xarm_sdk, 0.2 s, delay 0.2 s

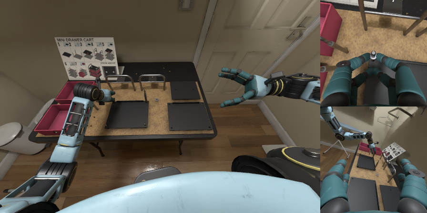R 364 -315 307, 33 93 -16, 90 -25 36, 112, tips 19 -66 131, 19 66 131, -19 66 131, -19 -66 131. L 592 207 101, 56 -4 -83, -5 -100 2, 7, tips 18 11 130, 19 -13 130, -19 -6 130, -19 3 130. Base. Camera 122 -16 600, 57 -11 -82, -19 -98 0
right.set_servo_cartesian([364.3, -315.0, 307.0, 114.1, -66.6, 138.2])
right.set_gripper_position(850)
right.move_thumb(18.6, -65.8, 131.2)
right.move_index(18.6, 65.7, 131.2)
right.move_middle(-18.6, 65.7, 131.2)
right.move_ring(-18.6, -65.7, 131.2)
left.set_servo_cartesian([592.1, 206.8, 101.1, 178.9, -34.2, -2.4])
left.set_gripper_position(54)
left.move_thumb(18.5, 10.7, 129.8)
left.move_index(18.6, -12.6, 130.2)
left.move_middle(-18.6, -6.5, 130.1)
left.move_ring(-18.6, 3.3, 130.2)
base.move(0.0, 0.0, 0.0)

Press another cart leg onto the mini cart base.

right.set_servo_cartesian([364.7, -315.1, 307.2, 114.2, -66.5, 138.2])
left.set_servo_cartesian([592.3, 206.3, 103.8, 178.9, -33.6, -2.3])
left.set_gripper_position(0)
left.move_thumb(18.4, -9.1, 119.7)
left.move_index(18.6, 18.4, 111.9)
left.move_middle(-18.6, 22.3, 110.9)
left.move_ring(-18.6, -26.0, 109.2)
base.move(0.0, 0.1, 0.0)
